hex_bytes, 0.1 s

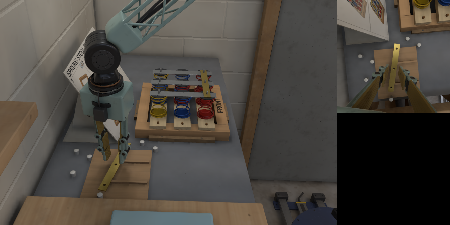R -149 664 781, 1 100 6, 97 0 -25, 38. Base. Camera 1575, 1 55 84, 100 -2 0

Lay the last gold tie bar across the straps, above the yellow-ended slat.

7FC7FE829800800800C92800800800
